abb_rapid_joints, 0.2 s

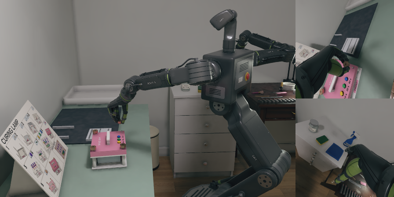R joints 86 130 -65 125 81 -76 39, 219 -565 259, 2 -1 -100, 74 -67 2, 96, tips 15 -12 123, 21 106 124, 4 106 125, -13 107 122, -28 104 102. L joints 61 121 -76 113 106 -37 -11, 294 545 147, 1 0 -100, -100 -1 -1, 16, tips 15 -31 124, 24 -61 126, 6 -63 125, -10 -42 56, -22 -42 51. Torso joints 385. Base. Camera -604 1419 661, 61 -73 -31, -77 -63 -2
T_ROB_R: MoveAbsJ [86.2,130.0,-65.2,124.9,81.3,-76.2,39.1], vmax, fine, tool0;
T_ROB_R: g_MoveTo 96.0;
T_ROB_R: Set_thumb [15.0,-12.1,123.1];
T_ROB_R: Set_index [21.1,105.7,124.2];
T_ROB_R: Set_middle [4.0,106.3,125.3];
T_ROB_R: Set_ring [-12.5,106.7,121.6];
T_ROB_R: Set_little [-28.2,104.4,102.2];
T_ROB_L: MoveAbsJ [60.8,121.2,-76.0,112.8,106.5,-37.2,-11.2], vmax, fine, tool0;
T_ROB_L: g_MoveTo 15.8;
T_ROB_L: Set_thumb [14.9,-31.1,124.4];
T_ROB_L: Set_index [23.9,-61.2,125.5];
T_ROB_L: Set_middle [5.8,-62.6,125.1];
T_ROB_L: Set_ring [-10.5,-42.5,55.9];
T_ROB_L: Set_little [-22.1,-42.0,50.9];
Set_torso [385.2];
Set_base [0.0,0.0,0.0];

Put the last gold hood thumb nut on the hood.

T_ROB_R: Set_thumb [14.9,-12.0,123.1];
T_ROB_R: Set_index [21.1,105.6,124.3];
T_ROB_R: Set_ring [-12.6,106.7,121.6];
T_ROB_L: MoveAbsJ [60.5,121.4,-78.3,113.4,105.5,-34.6,-10.9], vmax, fine, tool0;
T_ROB_L: g_MoveTo 1.3;
T_ROB_L: Set_thumb [16.9,-48.0,119.3];
T_ROB_L: Set_index [21.9,-52.6,122.6];
T_ROB_L: Set_middle [5.8,-55.0,122.4];
T_ROB_L: Set_ring [-10.7,-42.7,55.7];
T_ROB_L: Set_little [-21.4,-41.1,51.5];
